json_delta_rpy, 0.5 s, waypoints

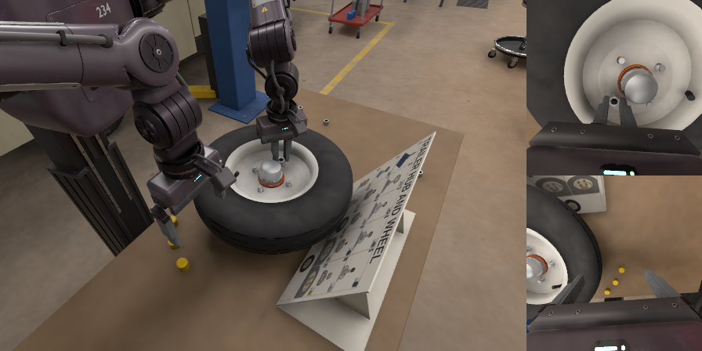R 396 -180 249, -1 1 -100, -25 -97 -1, 110. L 468 100 164, 0 0 -100, -81 -59 0, 18. Base. Camera 624 -442 664, -25 66 -71, 95 32 -4

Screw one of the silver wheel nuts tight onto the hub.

{"right": {"position": {"x": -0.2, "y": 0.2, "z": -0.3}, "rotation": {"roll": -0.1, "pitch": 0.0, "yaw": 0.0}}, "left": {"position": {"x": 1.1, "y": 1.4, "z": -1.3}, "rotation": {"roll": 0.0, "pitch": 0.6, "yaw": -66.6}, "grip": 0.08}, "base": {"forward": -0.1, "left": 0.0, "turn_left": 0.0}}
